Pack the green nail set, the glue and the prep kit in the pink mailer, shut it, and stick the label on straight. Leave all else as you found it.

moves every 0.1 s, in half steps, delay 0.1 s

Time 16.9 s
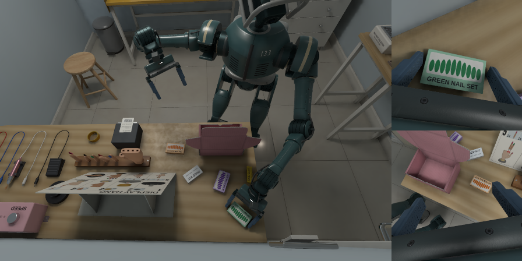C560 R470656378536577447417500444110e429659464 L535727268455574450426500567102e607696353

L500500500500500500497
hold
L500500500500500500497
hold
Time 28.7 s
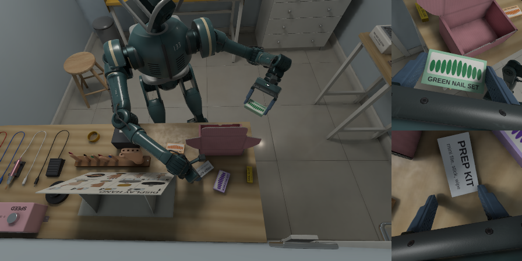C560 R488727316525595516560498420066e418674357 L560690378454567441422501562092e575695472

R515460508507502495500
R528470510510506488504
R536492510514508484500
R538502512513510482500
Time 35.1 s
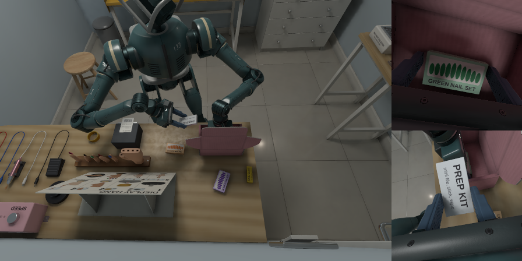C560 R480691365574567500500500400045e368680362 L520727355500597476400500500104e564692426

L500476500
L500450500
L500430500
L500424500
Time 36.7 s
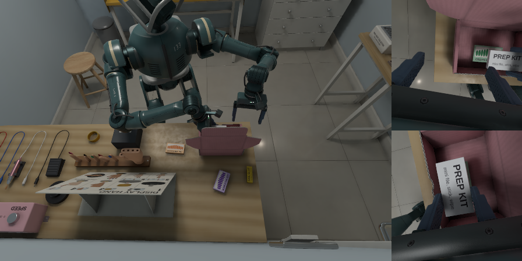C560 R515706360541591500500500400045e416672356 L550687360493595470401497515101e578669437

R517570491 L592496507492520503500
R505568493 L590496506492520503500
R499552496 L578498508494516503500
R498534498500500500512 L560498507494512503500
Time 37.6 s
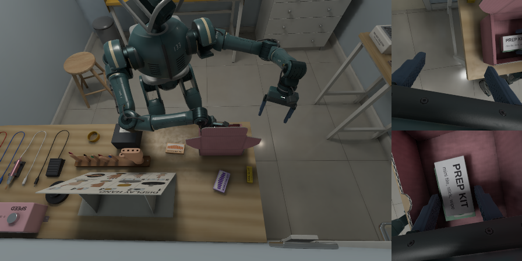C560 R518724359537593500499500400057e422679359 L576686363483592465406495533098e582668449

R500466500
R498430500
R493402507
R484396515
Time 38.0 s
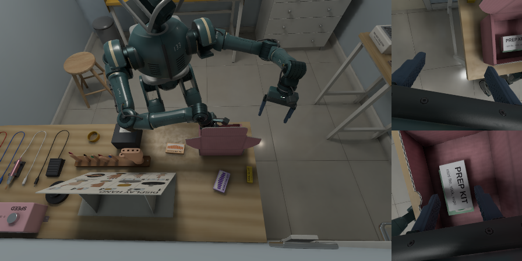C560 R517714359537593499499500400057e423675358 L576686363483592465406495533098e582668449

R467396520500498500500
R448404519500496502497
R430422503501494504500
R413438488499492504497
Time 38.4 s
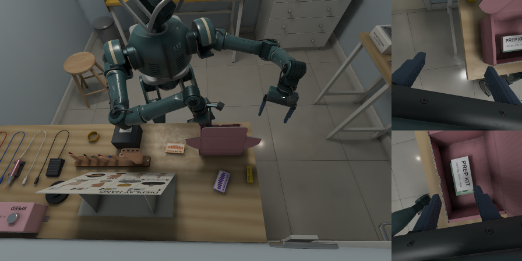C560 R509693362537593500500500400054e419665356 L576686363483592465406495533098e582668449

R399462478499492504500
R391482475501490506497
R388494474501490506500
R386496474499490506497
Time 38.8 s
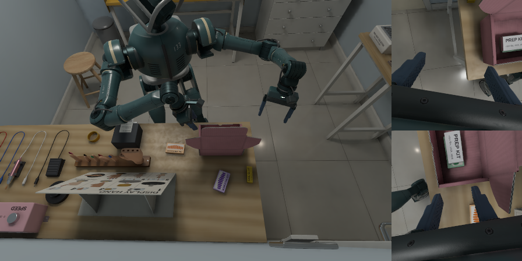C560 R488686358534594502507499400048e402662353 L576686363483592465406495533098e582668449

R386496474499490506500
R386496474499490506497
R388496474501492506500
R387494476501492506497
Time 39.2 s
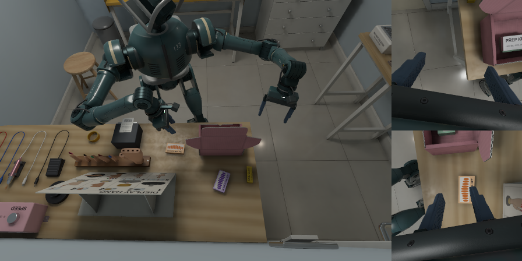C560 R465685353531595503514499401042e382663354 L576686363483592465406495533098e582668449

R387494476499490506500
R391494475499490506497
R405494479499492506500
R426496484501494504500
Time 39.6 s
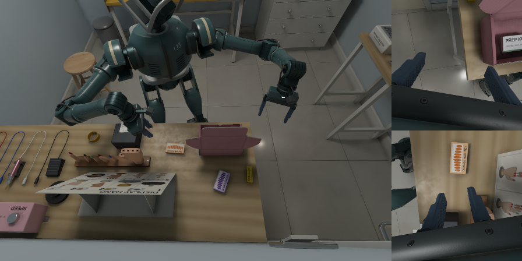C560 R441683348527596504520499402036e363663361 L576686363483592465406495533098e582668449

R458498491
hold
hold
L500500500500502500500
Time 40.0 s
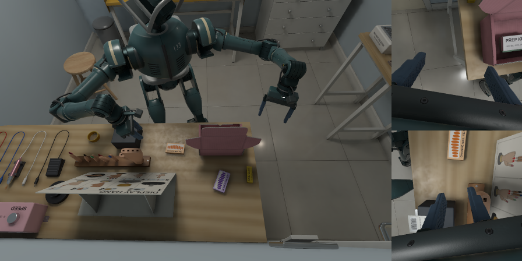C560 R434683346526596505522500403036e356663365 L576686363483592465406495533098e582668449

hold
hold
hold
B500502499
B499504496
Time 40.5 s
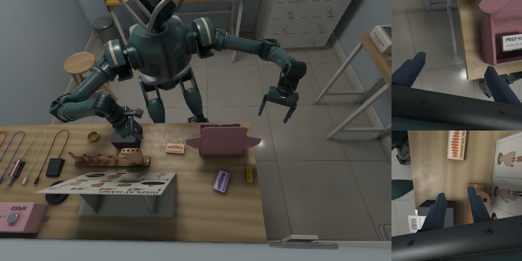C560 R434683346526597505522500402036e357663365 L576686363483592465406495534098e582668449

B499508493
B499511490
B499514487
B498517484
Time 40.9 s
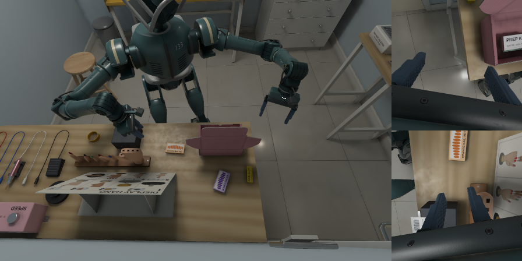C560 R435683348526596505520500402036e358663368 L577686362482592466407495536098e584668448

B497520482
B497523480
B497525477
B497528474
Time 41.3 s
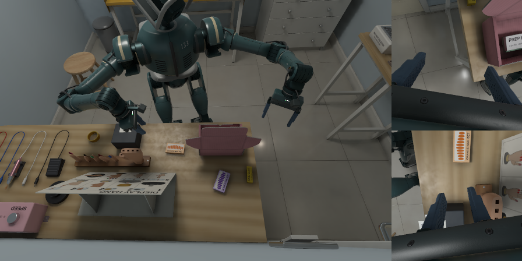C560 R437683352526596503514500401036e360663376 L579686359480592467409495541098e591668444

B497530472
B497532471
B497534469
B497536467
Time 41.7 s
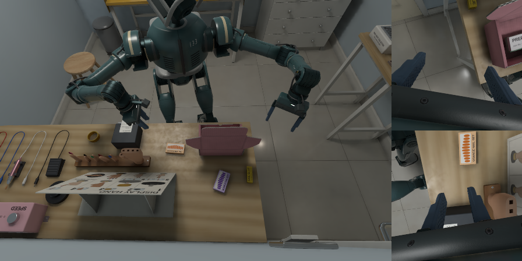C560 R439683359526596501506500400036e365663388 L582686353477592469413495549098e601668438

B496537466
B496538465
B496540464
B496541463
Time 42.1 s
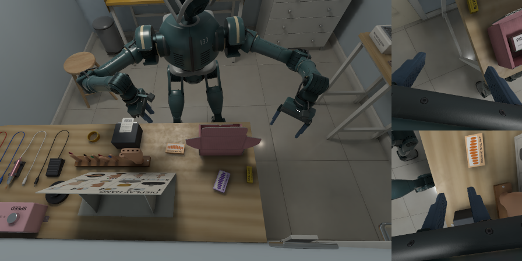C560 R444683367526596498496499400036e373663403 L585686347474592471418495557098e612668429

B496541463
B496541463
B497541462
B497541462
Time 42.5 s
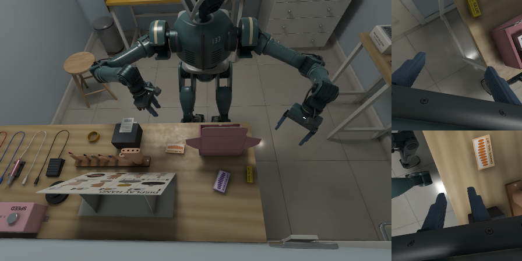C560 R450683375526596496485500401036e383663419 L588686339471592474425495566098e624668419

B496540463
B496539464
B496538465
B496537466
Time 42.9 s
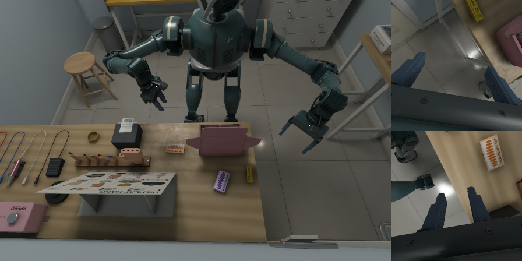C560 R456683382525596493475499403036e394663433 L590686331469592477432495573098e634668406

B496536468
B497534469
B497532470
B497530472
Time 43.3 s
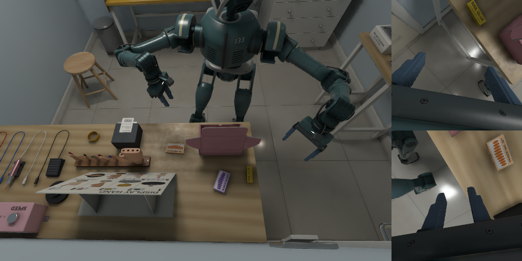C560 R462683387524597491466499406036e406663444 L591686324467592480440495580098e642668395

B497528475
B497525477
B497523479
B498520482
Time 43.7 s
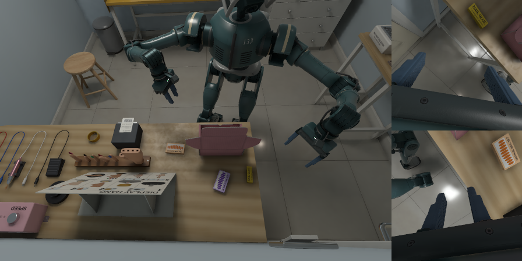C560 R467683391524597489459500409036e416663452 L591686319465592483446495584098e647668385

B498517485
B499514488
B499511490
B499507493
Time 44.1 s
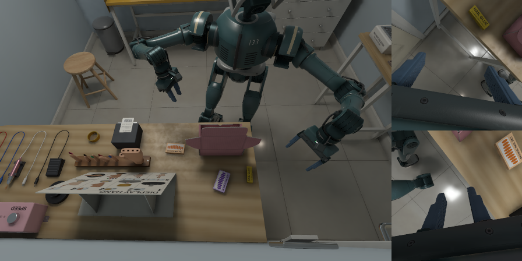C560 R471683393523596488455499411036e422663457 L591686316465592484449495586098e650668379

B499504496
hold
hold
hold
hold
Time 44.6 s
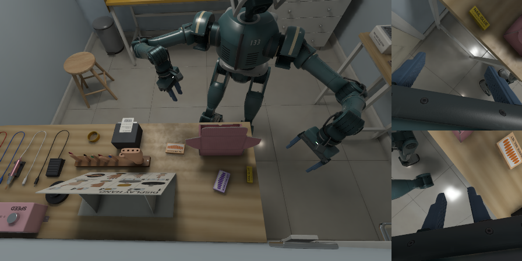C560 R471683393523597488454500411036e424663458 L591686315464592485450495586098e651668377

hold
L483512497499510504500
L466526493497520509500
L452538492496526511500
L446542493496528513500
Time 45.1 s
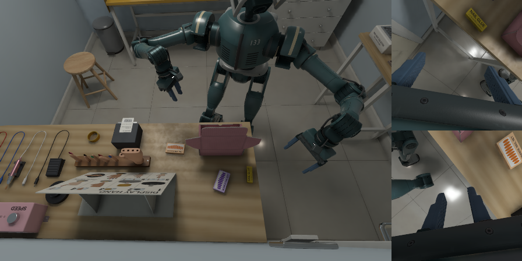C560 R471683393523597488454500411036e424663458 L587688315461591486456495590098e650669376

L444544493494532515500
L444544491494532515500
L446544491494532515500
L444542491494532515500
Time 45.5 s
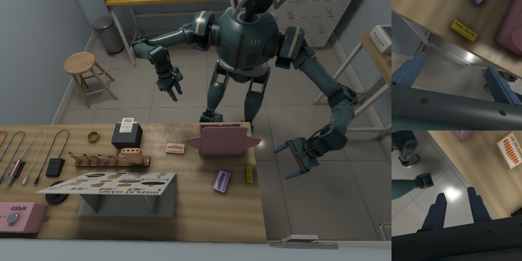C560 R471683393523597488454500411036e424663458 L576697313450586493477495597098e645675374

L446542493494532513500
L446540493496530513500
L454536493496526511500
L465528496495520509500
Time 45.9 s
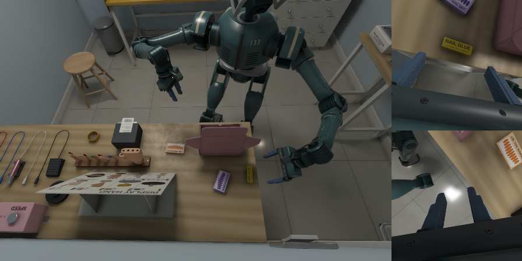C560 R471683393523597488454500411036e424663458 L565706311441581502501498600098e636680371

L481514497497510507500
hold
L500500500500500500500
hold
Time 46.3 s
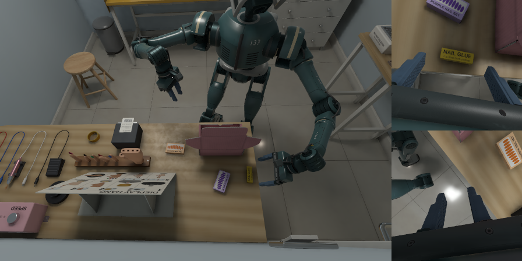C560 R471683393523597488454500411036e424663458 L560710310438578506510500600098e632682370

L498502500
L484518503
L471536507500498500500
L463546508500496500500
L463546508
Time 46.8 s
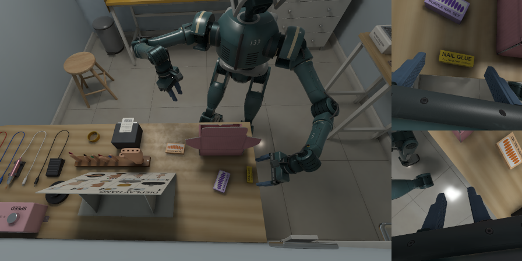C560 R471683393523597488454500411036e424663458 L557714311438578506509500600098e630684370

L470544505
L480542503
L488532502
L494524501
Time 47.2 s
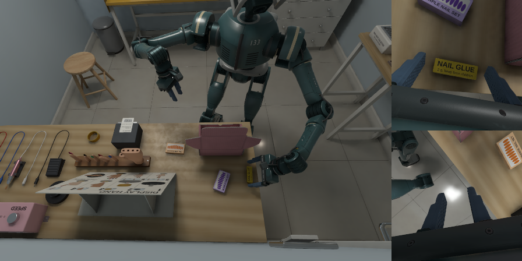C560 R471683393523597488454500411036e424663458 L551723312438578505508500600098e627688370

L500514500
hold
hold
hold
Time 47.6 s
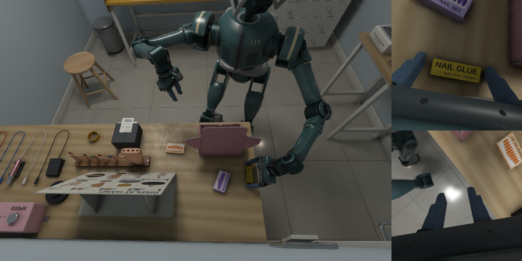C560 R471683393523597488454500411036e424663458 L550727312438578505508500600098e626689371

L500498500500500500497
hold
hold
L500500500500500500497
hold
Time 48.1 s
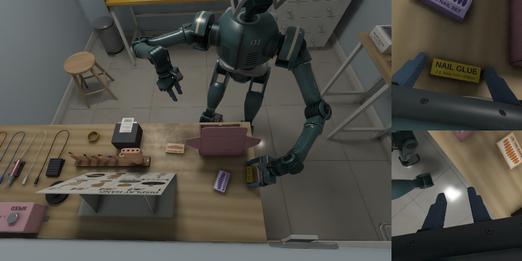C560 R471683393523597488454500411036e424663458 L550726312438578505508500600092e626689371

L500500500500500500497
hold
L500500500500500500497
hold
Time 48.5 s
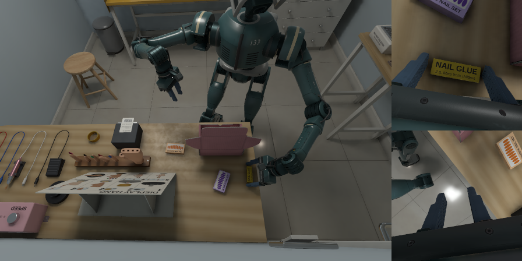C560 R471683393523597488454500411036e424663458 L550726312438578505508500600086e626689371

L500500500500500500497
hold
L500500500500500500497
hold
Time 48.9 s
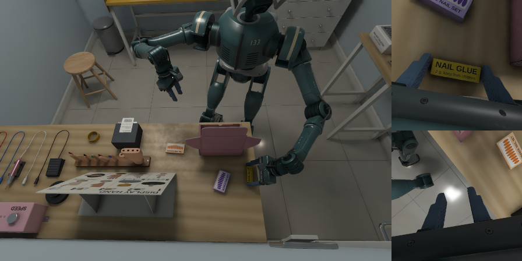C560 R471683393523597488454500411036e424663458 L550726312438578505508500600080e626689371

L500500500500500500497
hold
L500500500500500500497
hold
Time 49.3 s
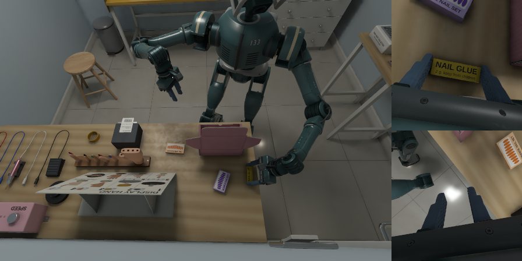C560 R471683393523597488454500411036e424663458 L550726312438578505508500600075e626689371

L500500500500500500497
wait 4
R496500499 L500468500
R491500495 L500434500
R489498494 L506406499500498500500
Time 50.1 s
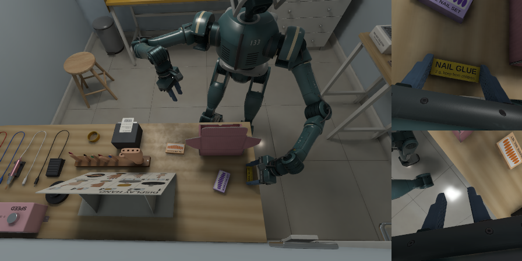C560 R471683393523597488454500411036e424663458 L550725312438578505508500600074e627688370

R489498492 L512398498500496500500
R487498492500498500500 L522394498500492502500
R483498493 L533398501500490502500
R482498491 L551408500498488502500
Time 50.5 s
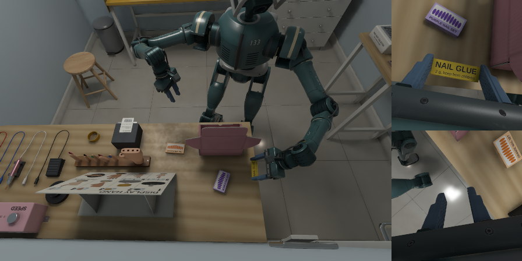C560 R468682392523596488455500411036e424663458 L552704312437578503505500600074e629680368

R480498489500500502500 L565420502499488504500
R480498487 L584444503501488504500
R480498487500498502500 L598468502501488504500
R480498489 L606488503501488504500
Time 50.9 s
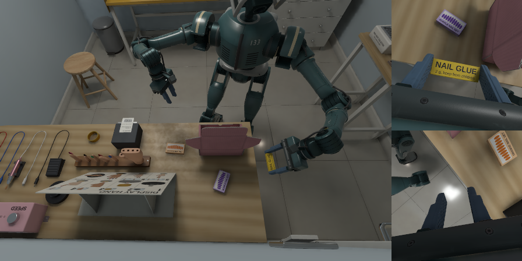C560 R464682390523597488455500411036e425663457 L566687312435576497496501600074e639674371

R480498489 L608496505501488504500
R480498489 L607498511500486502500
R480498489500498500500e500486498 L595498523499486504500
R480498489e500484500 L546498549499484504500e545496537
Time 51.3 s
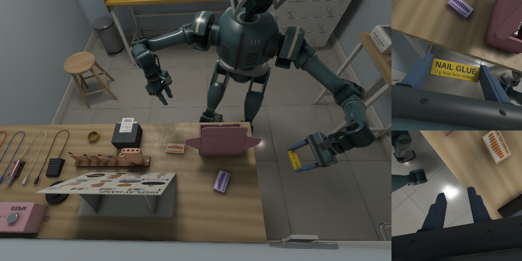C560 R460681387522597488456500410036e425662456 L588685314434575490486501599074e655673381

R480496489500500502500e500486500 L494500574501482504500e566474570
R482498491 L451500585499484504500
R485500492 L435502586499486504500
R489498492500498500500 L424498581501488504500
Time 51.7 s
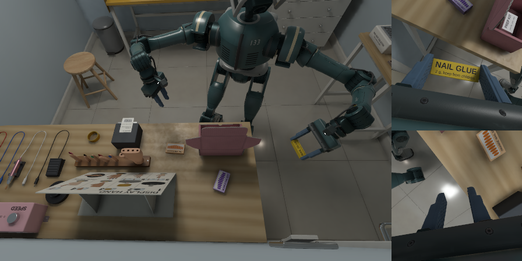C560 R456681385522597489456500410036e425660456 L590684327434573481475502597074e668668395

R489500494 L425500577501490504500
R491498495 L438498565499492504500
R493498495 L451500550499492504500
L472500529
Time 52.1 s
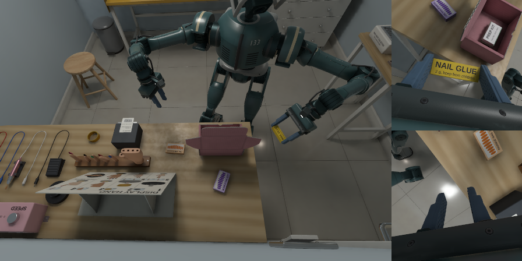C560 R454681384522597489457500410036e425659455 L575684342434571476467502594074e670666397

hold
hold
hold
B500498502
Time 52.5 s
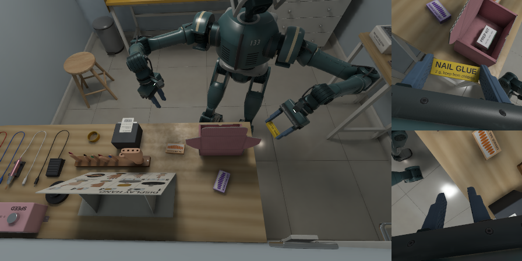C560 R453681383522597489457500410036e425659455 L571684346433570474465501594074e670667397

L500500500 B498494508
B497488517
B495481527
B494474535
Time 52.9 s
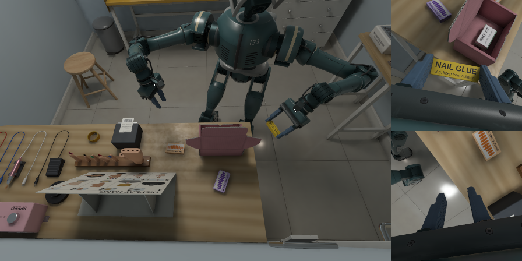C560 R454681382522597490459500409036e424659453 L572684348434570473463501593074e669667401

B492470541
B492467546
B492465549
B492464549
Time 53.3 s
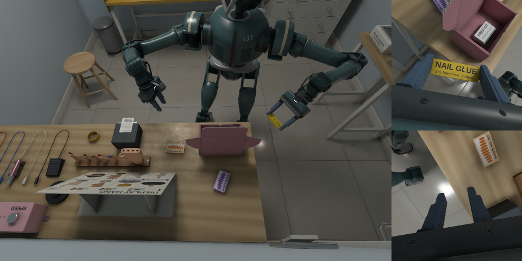C560 R454681378523597492470500405036e416659445 L576684357438570466453501588074e667667421

B492464548
B492467546
B493470542
B494475535
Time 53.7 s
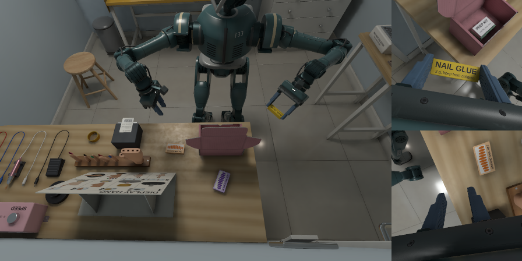C560 R456681373524597496484500401036e409659434 L579684370443570457441501581074e660667446

B495480527
B496487518
R500500500 B498494509
hold
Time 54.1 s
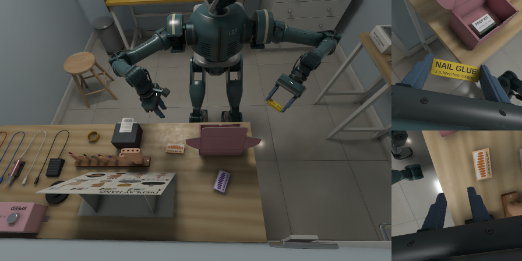C560 R457681370524597498492500400036e405659427 L580684377447570452434501575074e654667460

hold
hold
hold
R522496474500498500500 L484504501500496500500
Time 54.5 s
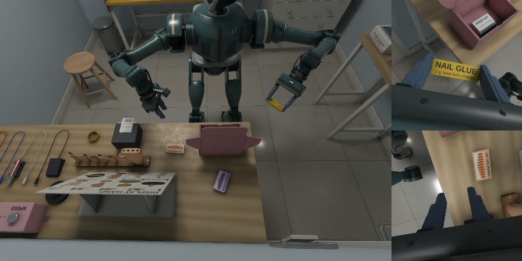C560 R457681370524597498493500400036e405659426 L581684377447570452434501575074e654667460

R546494448500496502500e547476452 L466508501498492502500
R565492427501496504500e567466438 L450512502498488502500
R570490420501496504500 L440514506497484505500
R574490417500496502500 L436514504497484505500
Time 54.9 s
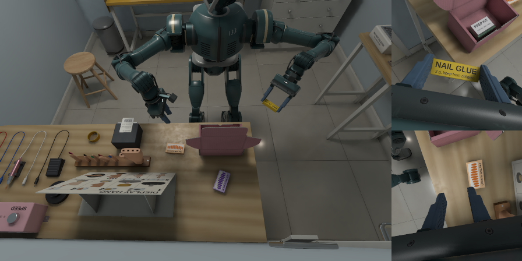C560 R465679360523597499495500400036e413655418 L574686378449569449430501571074e653669457

R574492417500496502500 L440514504497484505500
R565492427498496502500 L452510504498486502500
R550494443498496502500 L464506504498490502500
R527496467 L480504501
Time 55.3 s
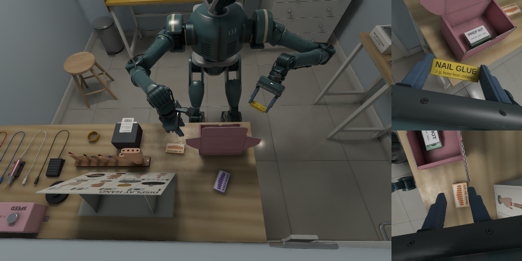C560 R480677344522598500498501400036e434650406 L562689379453567442422500563074e648676447

R510498488
hold
hold
L482506489504490499500
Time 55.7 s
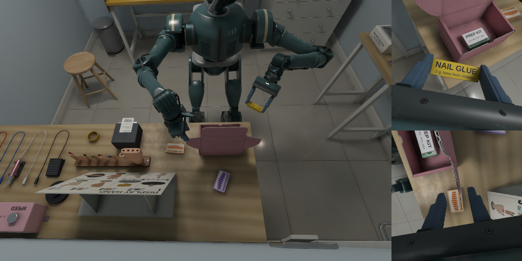C560 R483677340521598500499500400036e441648404 L559689379454567441421500562074e647677445

L462514476508480497500
L444520465510474496500
L437522462512470496500
L435524462512468496500
